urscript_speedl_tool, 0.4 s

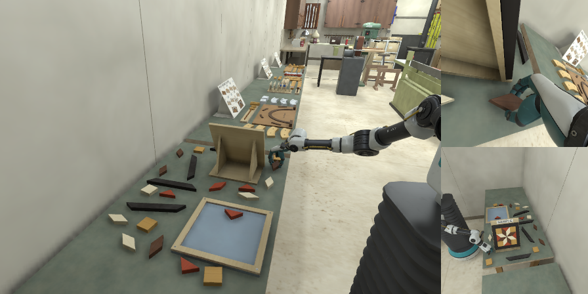R 319 712 1276, 0 100 0, -67 0 74, 36, tips 15 20 124, 24 71 125, 7 71 125, -10 41 58, -21 41 53. Base. Camera 745, 1 43 90, 100 -1 0

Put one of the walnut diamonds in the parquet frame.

speedl(in_tool([0.112, -0.087, -0.104, -0.01, 0.00, -0.19]), a=5)
rq_move(199)
set_thumb([0.000, 0.000, 0.000])
set_index([0.000, 0.000, 0.000])
set_middle([0.000, 0.000, 0.000])
set_ring([-0.001, 0.005, -0.006])
set_little([-0.001, 0.003, -0.006])
set_base([0.000, 0.000, 0.000])
